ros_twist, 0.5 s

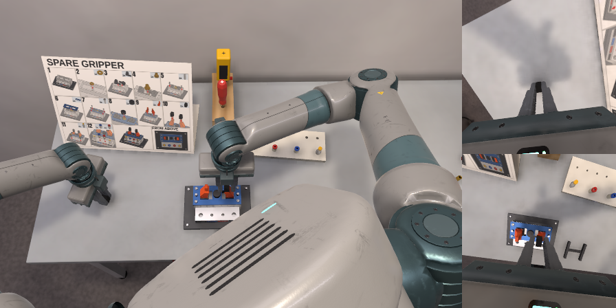R 415 -73 128, 0 0 -100, -29 -96 0, 23. L 531 273 21, 0 0 -100, 86 -52 0, 14. Base. Camera 72 36 1053, 42 -15 -90, -31 -95 1

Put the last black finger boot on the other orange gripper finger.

right_twist: {linear: {x: 0.001, y: -0.002, z: 0.036}, angular: {x: 0.00, y: 0.00, z: 0.00}}
right_gripper: {position: 0.023}
left_twist: {linear: {x: -0.010, y: -0.030, z: 0.030}, angular: {x: 0.00, y: 0.00, z: -0.14}}
left_gripper: {position: 0.008}
cmd_vel: {linear: {x: 0.000, y: 0.000}, angular: {z: 0.000}}
